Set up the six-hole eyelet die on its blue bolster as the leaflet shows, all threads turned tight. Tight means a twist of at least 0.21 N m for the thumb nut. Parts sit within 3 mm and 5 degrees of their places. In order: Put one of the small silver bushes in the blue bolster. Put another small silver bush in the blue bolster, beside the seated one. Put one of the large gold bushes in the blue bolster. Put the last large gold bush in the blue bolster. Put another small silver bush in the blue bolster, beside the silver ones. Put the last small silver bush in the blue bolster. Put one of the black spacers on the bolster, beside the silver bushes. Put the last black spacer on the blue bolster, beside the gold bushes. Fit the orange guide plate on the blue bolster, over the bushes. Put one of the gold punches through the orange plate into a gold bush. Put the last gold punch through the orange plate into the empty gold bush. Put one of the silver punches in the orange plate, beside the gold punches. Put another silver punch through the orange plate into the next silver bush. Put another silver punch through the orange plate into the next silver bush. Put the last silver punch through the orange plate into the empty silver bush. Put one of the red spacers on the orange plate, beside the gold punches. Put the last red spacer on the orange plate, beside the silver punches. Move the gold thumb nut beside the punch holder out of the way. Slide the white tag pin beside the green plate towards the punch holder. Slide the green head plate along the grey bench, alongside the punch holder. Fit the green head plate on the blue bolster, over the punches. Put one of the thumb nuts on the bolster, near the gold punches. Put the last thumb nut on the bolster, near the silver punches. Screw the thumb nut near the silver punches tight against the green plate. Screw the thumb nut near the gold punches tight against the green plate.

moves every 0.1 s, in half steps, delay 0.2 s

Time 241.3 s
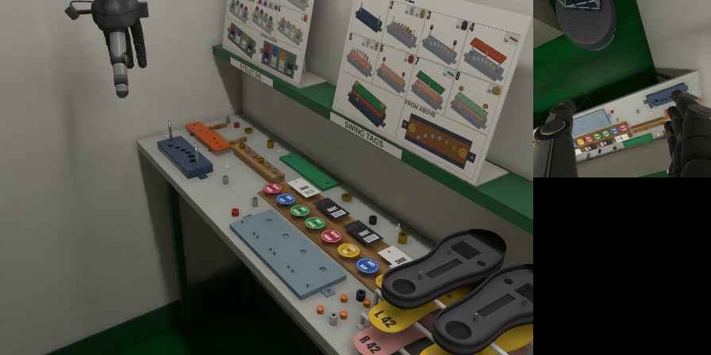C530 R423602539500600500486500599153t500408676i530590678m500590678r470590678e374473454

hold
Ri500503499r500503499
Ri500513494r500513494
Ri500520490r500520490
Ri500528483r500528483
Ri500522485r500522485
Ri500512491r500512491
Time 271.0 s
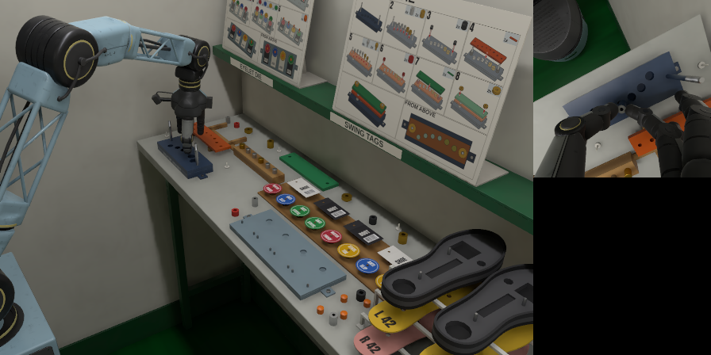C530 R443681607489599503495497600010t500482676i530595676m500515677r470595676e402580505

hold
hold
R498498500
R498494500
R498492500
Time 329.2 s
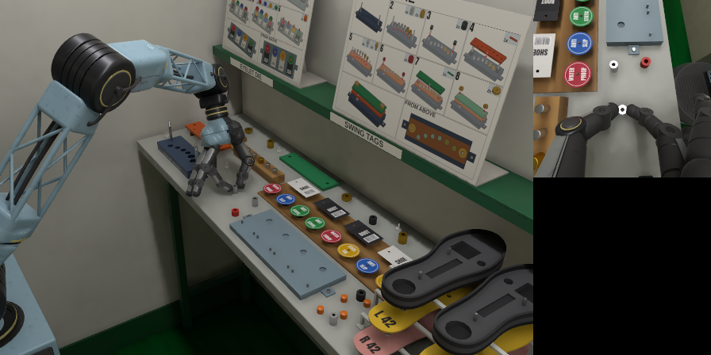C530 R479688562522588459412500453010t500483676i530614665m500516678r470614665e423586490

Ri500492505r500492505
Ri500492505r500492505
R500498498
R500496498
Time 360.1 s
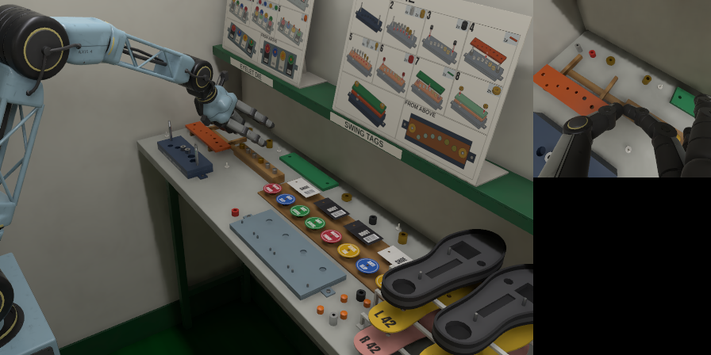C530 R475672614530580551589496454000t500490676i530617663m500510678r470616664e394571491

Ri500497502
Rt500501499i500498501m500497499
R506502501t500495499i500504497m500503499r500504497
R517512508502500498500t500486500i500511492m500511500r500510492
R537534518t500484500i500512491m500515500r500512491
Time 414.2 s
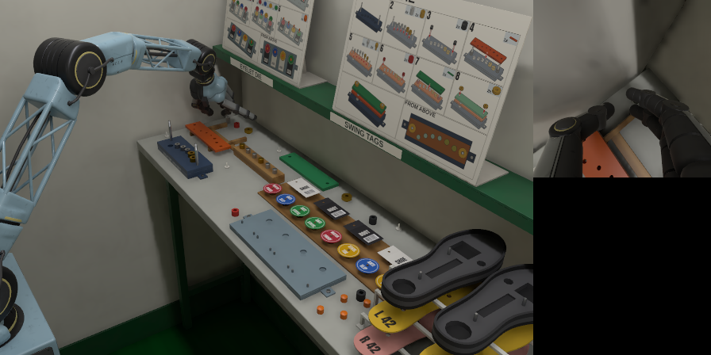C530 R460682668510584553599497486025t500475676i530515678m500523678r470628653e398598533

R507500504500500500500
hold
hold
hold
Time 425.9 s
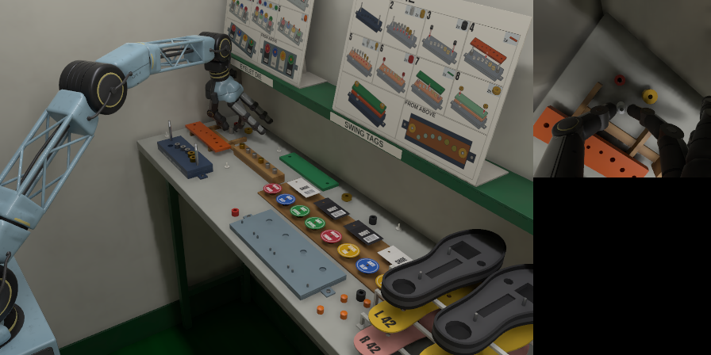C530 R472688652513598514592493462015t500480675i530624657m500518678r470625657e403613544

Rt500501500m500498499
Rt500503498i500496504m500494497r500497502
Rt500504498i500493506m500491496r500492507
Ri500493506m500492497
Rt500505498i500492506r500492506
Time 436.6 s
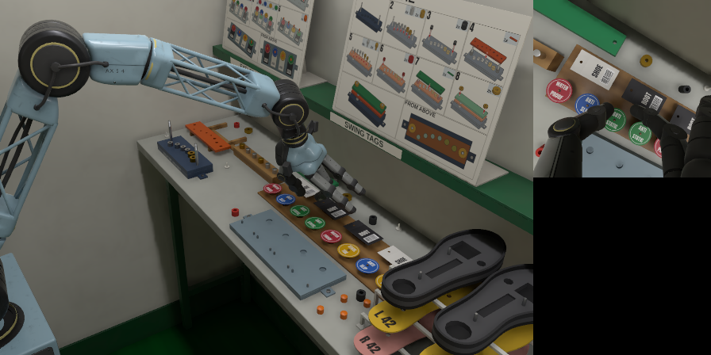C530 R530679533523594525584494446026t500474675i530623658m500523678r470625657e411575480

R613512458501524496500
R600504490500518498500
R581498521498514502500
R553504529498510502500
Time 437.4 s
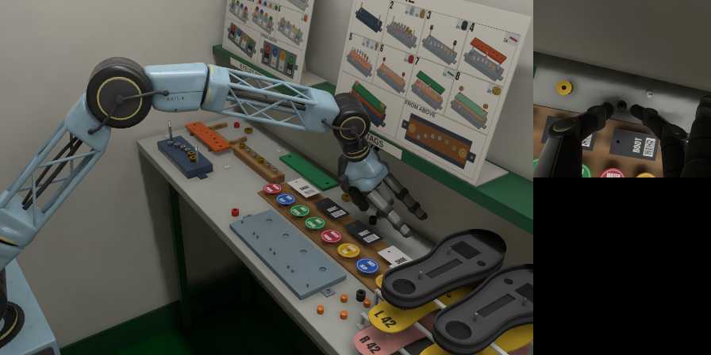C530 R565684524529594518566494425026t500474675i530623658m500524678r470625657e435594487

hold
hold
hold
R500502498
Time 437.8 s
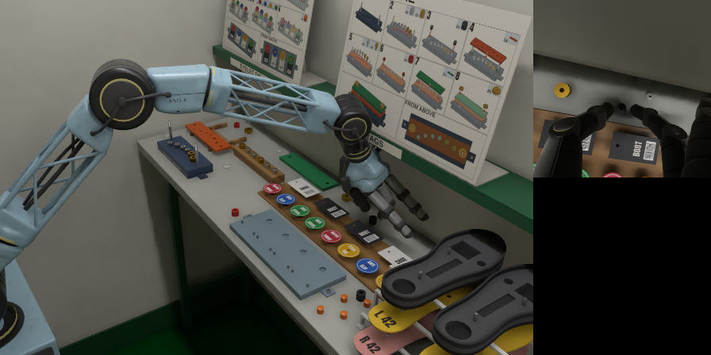C530 R566684525529594518566493425026t500474675i530623658m500524678r470625657e435594487

R501506496
R501512496
R500516498
R500516500
R500514500
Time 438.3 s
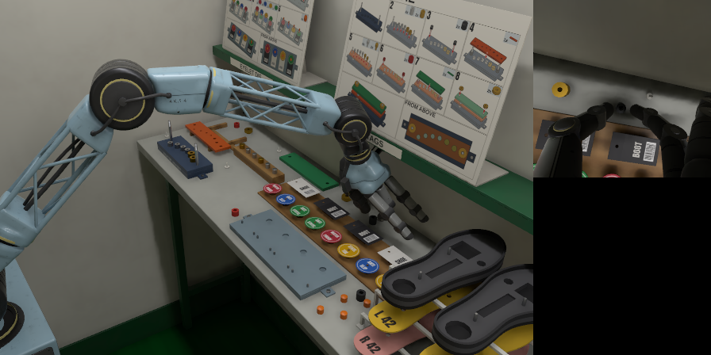C530 R566686524529594518566493425026t500474675i530623658m500524678r470625657e435595487

R500510500
hold
R500502500
R500502500
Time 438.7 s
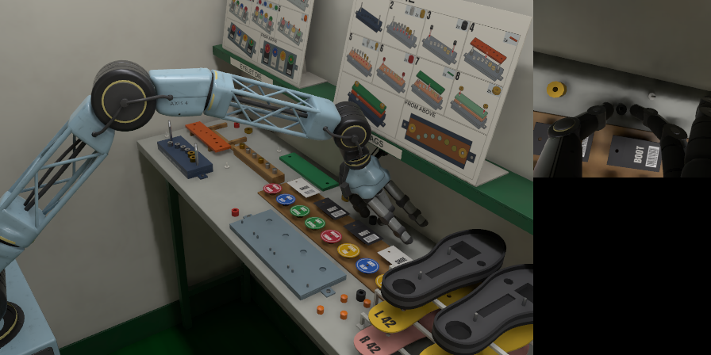C530 R566689524530594518566493425026t500474675i530623658m500524678r470625657e436595487

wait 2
Rt500502501m500496500
R500500500t500504501m500495500
Rm500495500
Rt500505500m500495500
Rt500506500m500495500
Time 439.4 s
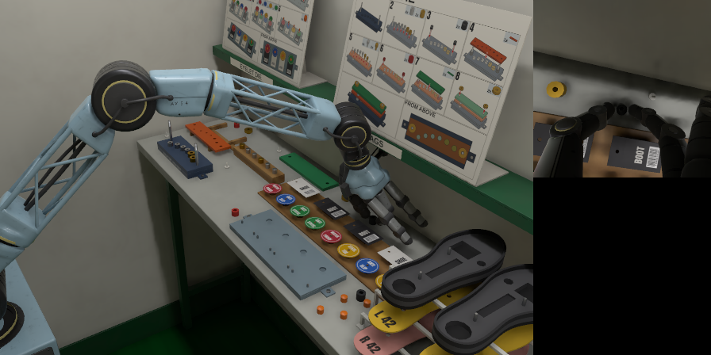C530 R566689524529594518566494425021t500476676i530623658m500520678r470625657e436595487

Rt500506500m500495500
Rt500502499m500497499r500499501
Rt500504498i500498501m500492497r500496504
Rt500505497i500493506m500490495r500493506
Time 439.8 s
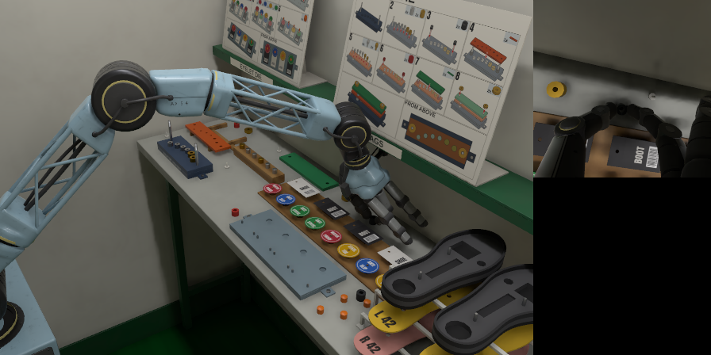C530 R566689524529594518566494425015t500480677i530623658m500518679r470625657e436595487

Rt500507498i500490508m500489496r500492507
Rt500505499m500493498r500491507
Rt500504499i500497502m500495499r500496503
Rr500499500
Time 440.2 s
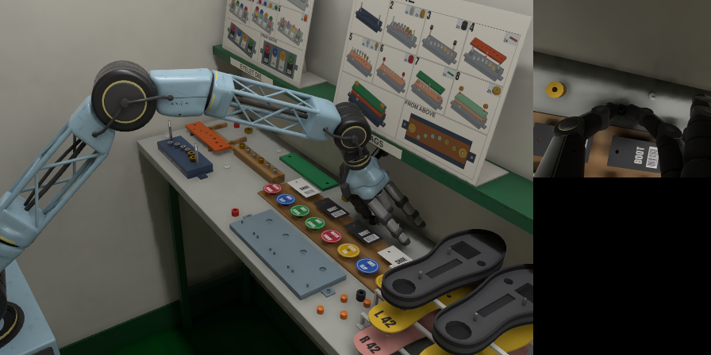C530 R566689524529594518566493425013t500480676i530615665m500516678r470616664e436595487

Rm500494498r500501499
Ri500499500r500499500
Rr500497502
hold
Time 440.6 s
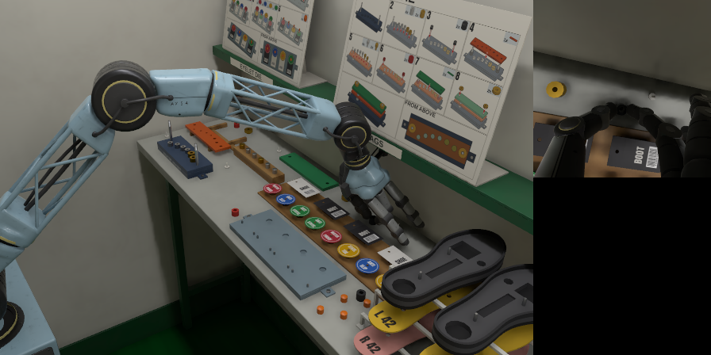C530 R566689524529594518566493425014t500480676i530612667m500517678r470613666e436595487

R500500498i500498501
R500496498
R500494500
R500490502
R498488502500500498500
R498488500
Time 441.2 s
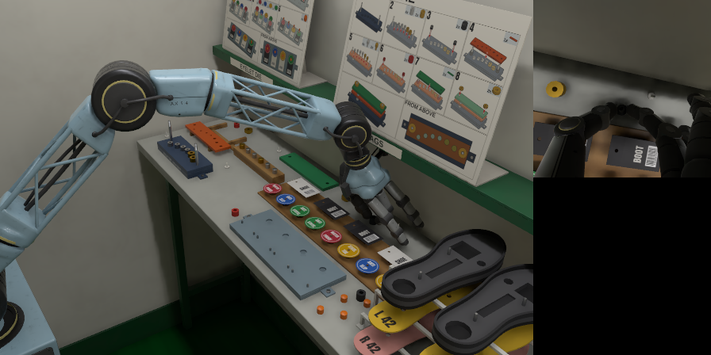C530 R566688524529594518566493425014t500480676i530610668m500517678r470611668e436595487

R496488499503500496500
R496488499503500495500
R490484498506502489500
R482482500510502482500
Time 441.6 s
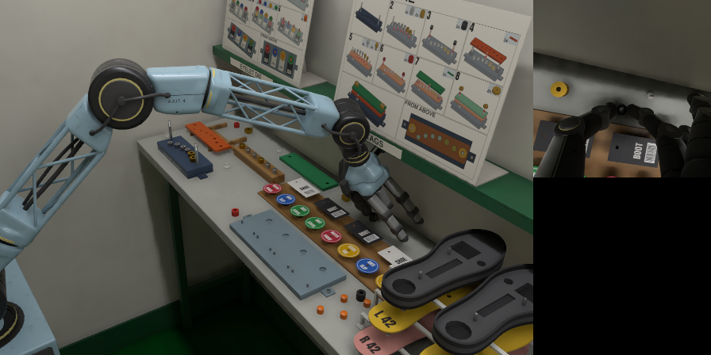C530 R565686524531593519566493425014t500480676i530610668m500517678r470611668e435594487

R465484501514502474500
R442486502514502470500
R418490503514502472500i500499501m500492497r500499501
R394490511507498485500t500505498i500497502r500497502
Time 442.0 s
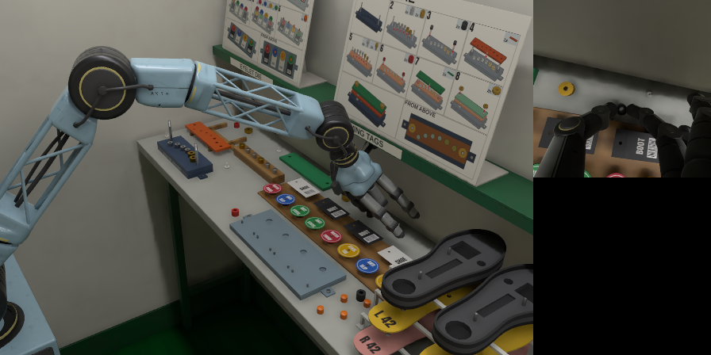C530 R562683524542588524564490424014t500480676i530610668m500517678r470611668e426586483

R377488519498492500500i500495503r500496502
R377486542491488514500r500497501
R382484557485484523500i500496503m500491497r500497502
R393482574482482529500t500506498i500495503m500490496r500495503
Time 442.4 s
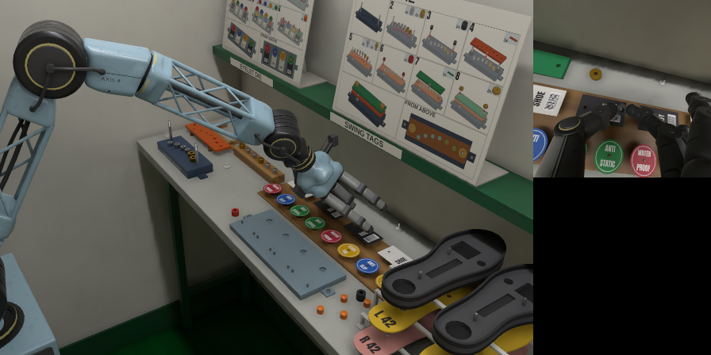C530 R542681527552581529564486424014t500480676i530608669m500517678r470608670e408573477

R399482583481482531500i500493503r500492504
R402480588482484529500i500495503r500494503
R401480592485484521500i500495503r500494503
R401478592491484512500i500496502r500495502
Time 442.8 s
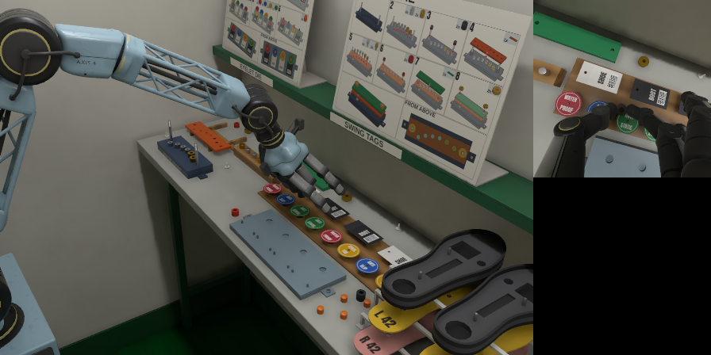C530 R519677540535590525574490434013t500480676i530601673m500516678r470602673e398570481

R400480589497484505500
R400482589500484502500m500491497
R398482589500486502500t500504499i500502499m500494498r500502499
R400482589502486500500t500503499i500507496m500495498r500508497
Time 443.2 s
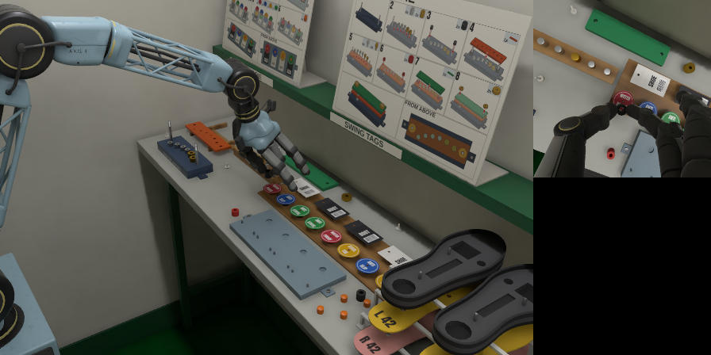C530 R499673558524595522582493443013t500480676i530596676m500516678r470595676e391568485

R400482587502486500500i500510495r500511495
R400480587502486500500i500510495r500510495
R398482589502486500500i500508496m500494498r500507496
R398484587502486500500
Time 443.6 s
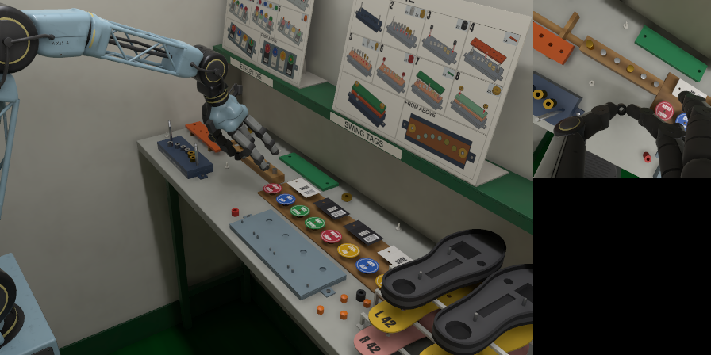C530 R478670577522594525587493451014t500480676i530601673m500517678r470602673e383566486

R398482587502486500500
R400480587502488500500i500502499r500502499
R400482587502490500500
R400484587502490500500e491506523
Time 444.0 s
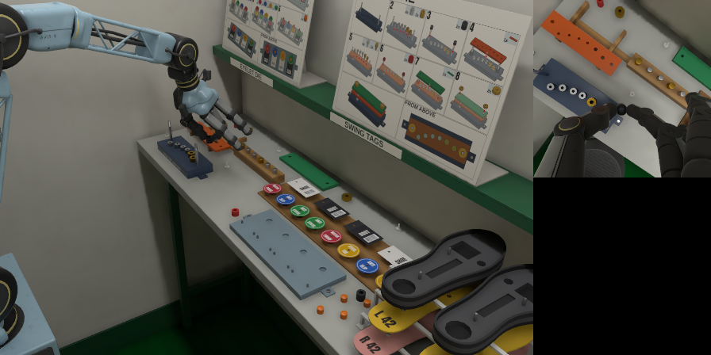C530 R460667592520594527591493458014t500480676i530608669m500517678r470608669e378566488

R403486584502490500500i500501499r500501499e497506522
R414492572502492500500e504508521
R427498556502494500500e502506519
R449508536e503506515
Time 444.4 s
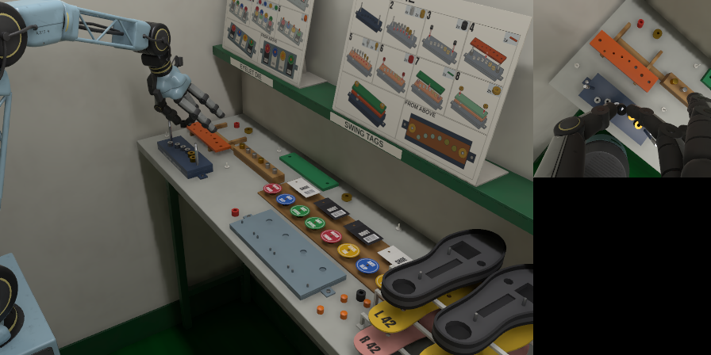C530 R438663612518594529594493466014t500480676i530610668m500517678r470610668e375567493

R469512520e506504509
R486510507
hold
hold
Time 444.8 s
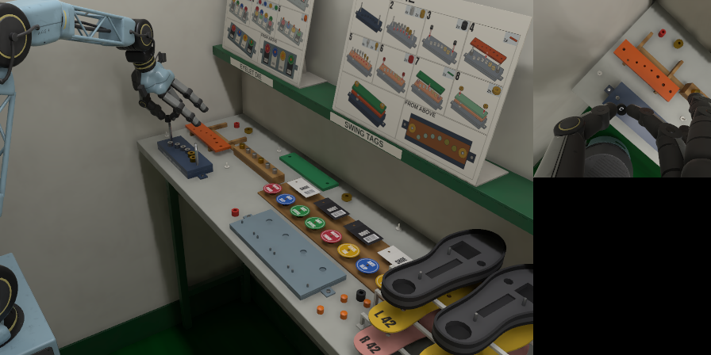C530 R426664621517594530595493468014t500480676i530611668m500517678r470611668e376568496

hold
hold
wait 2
R501500513
R503502523
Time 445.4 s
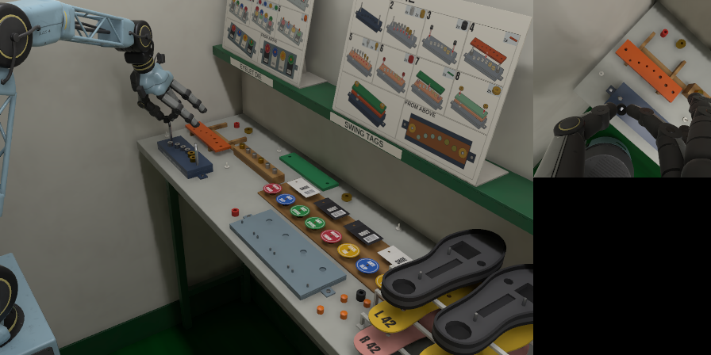C530 R426664621517594531595494468014t500480676i530611668m500517678r470611668e376568496

R505504526
R505502515
R502500509
hold
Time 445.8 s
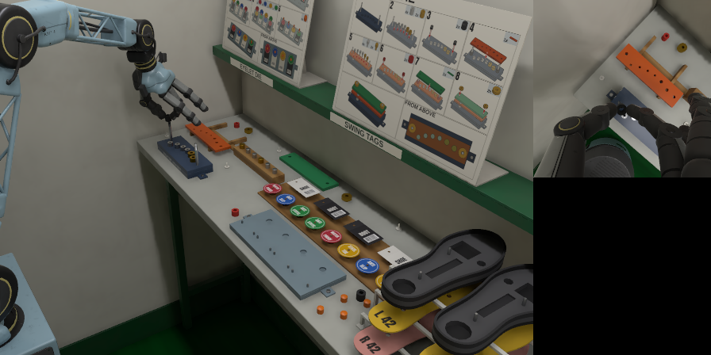C530 R426665625517594530595494468014t500480676i530611668m500517678r470611668e377569499

R498502500
R500504498
R500506498
R500506498
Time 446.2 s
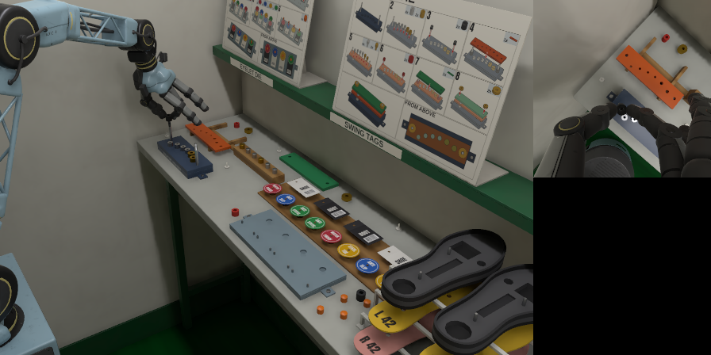C530 R426665626517594531595494468014t500480676i530611668m500517678r470611668e377570500

R500504498
R500504500
hold
hold
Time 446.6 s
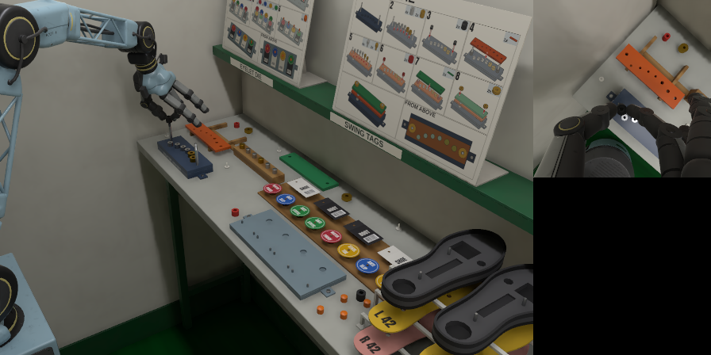C530 R427666626517594531595494468014t500480676i530611668m500517678r470611668e377570500

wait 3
R500510500
R500524500
R500540500
R500548498
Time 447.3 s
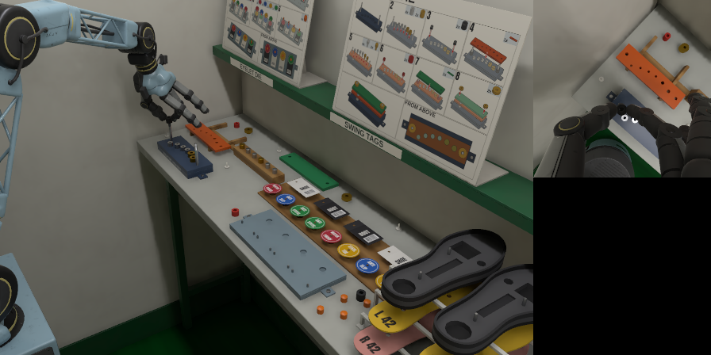C530 R426667626517594531595494468014t500480676i530611668m500517678r470611668e378570500

R500552498
R500550500
R500540500
R500526500
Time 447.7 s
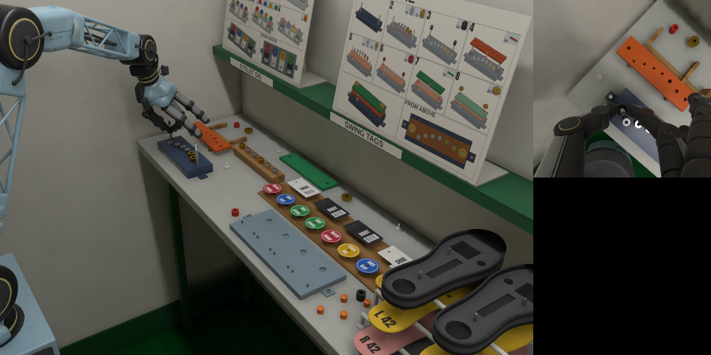C530 R426675626517594531595494468014t500480676i530611668m500517678r470611668e379571502

R500514498
R500506500
hold
Rt500504499i500498501r500498501
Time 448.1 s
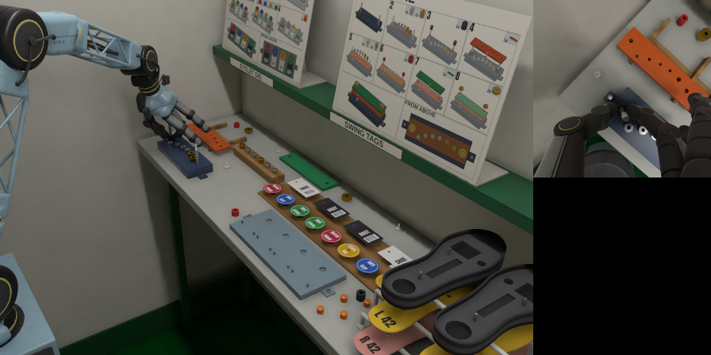C530 R426682626517594531595494468014t500480676i530611668m500517678r470611668e379572504

Rt500505499i500497502m500492498r500497502
Rt500505498i500495503r500495503
Rt500504499m500493498
Rt500501499i500500499m500498499r500500499
Rt500499500i500503498m500500499r500503498
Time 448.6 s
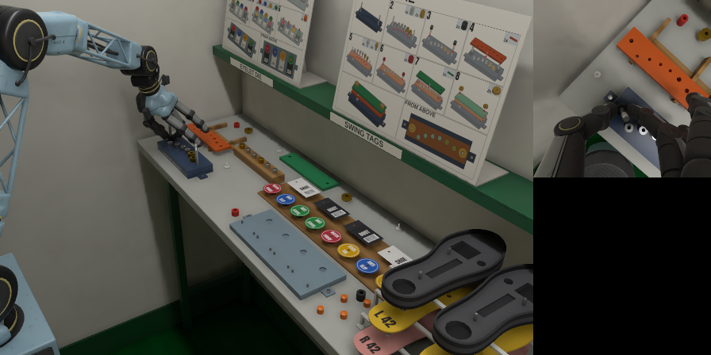C530 R426682626516594531595494468014t500480676i530608669m500517678r470608669e379572504

Rm500501500
Rt500498500
Rm500501500
Rt500495500m500503499
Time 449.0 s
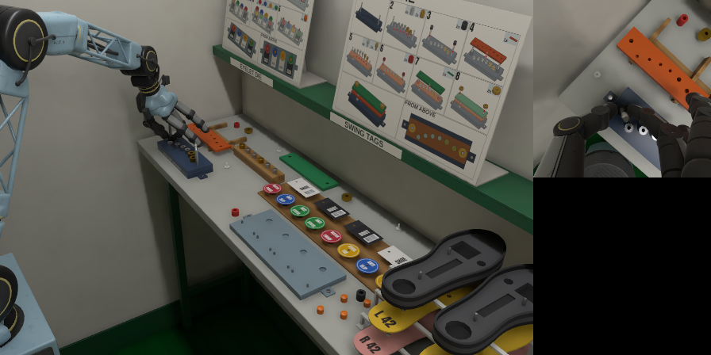C530 R426682626517594531595494468015t500480676i530609668m500518678r470609668e379572504

Rt500493500i500505497m500506499r500505497
Rt500492501i500510493m500505500r500510493
Rt500492501i500511492m500503500r500511492
R500500500t500496501i500509493r500509493
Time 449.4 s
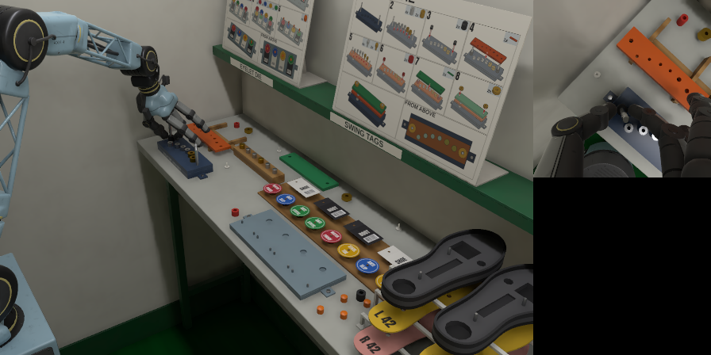C530 R426682626517594531595494468020t500478675i530611667m500521678r470611667e379572504

R500496498t500501500i500506495r500506495
Rm500499500
Ri500502498r500502498
hold
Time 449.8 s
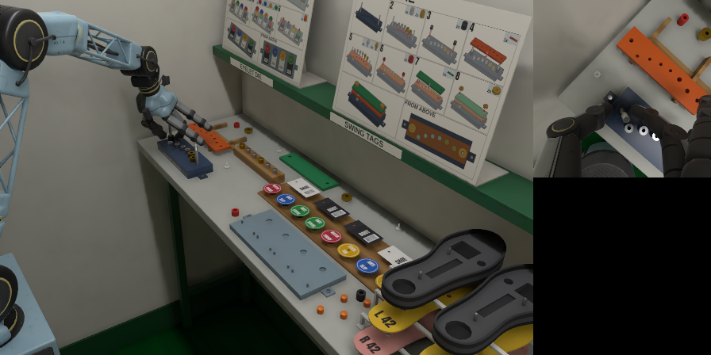C530 R426682626517594531595494468029t500472676i530623659m500524678r470623659e379572504

hold
R500480500
R500464500
R500452500
R500454500
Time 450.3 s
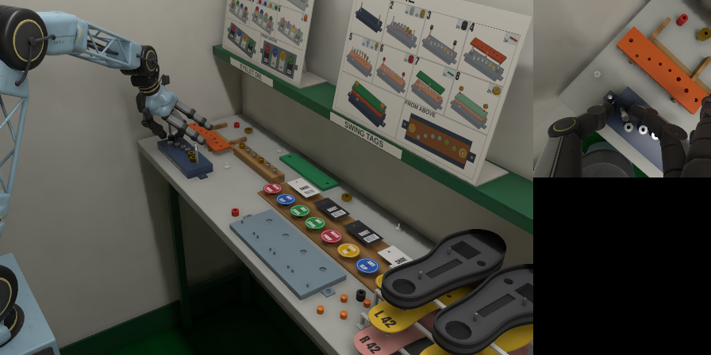C530 R426681626517594531595494468026t500474676i530625657m500523678r470624657e379572504

R500454500
R500456500
R500456500
R500458500
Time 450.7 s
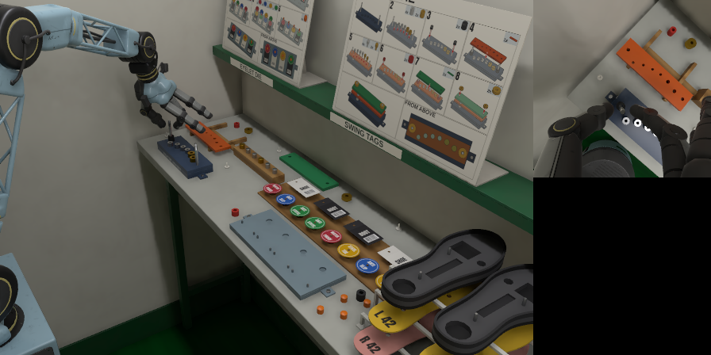C530 R426672626517594531595494468026t500474676i530625657m500523678r470625657e378570501

R500472500
hold
R500500500
hold
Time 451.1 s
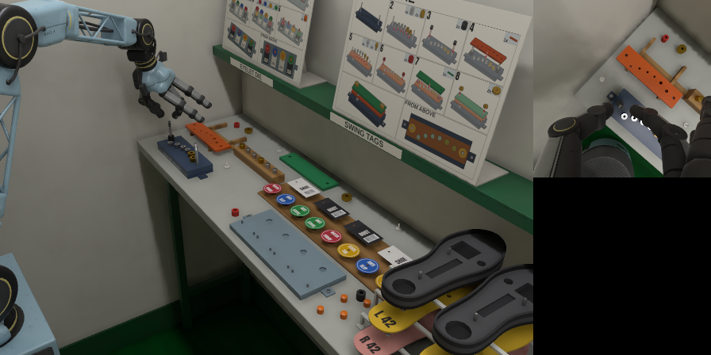C530 R426664626517594531595494468026t500474676i530625657m500523678r470625657e377569499

hold
hold
Rt500497501i500498501m500504501r500499501
Rt500481506i500491508m500519505r500491508
Rt500457506i500479515m500537505r500479515
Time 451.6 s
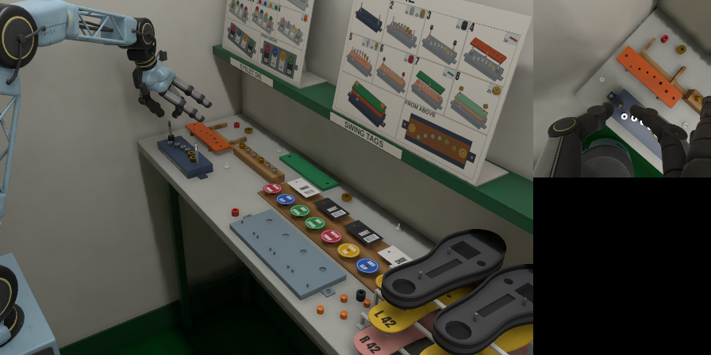C530 R426664626517594531595494468026t500474676i530625657m500523678r470625657e377569499

Rt500442500i500473517m500551502r500475517
Rt500450495i500478513m500548496r500480512
Rt500469494i500484508m500533495r500484508
Rm500516495
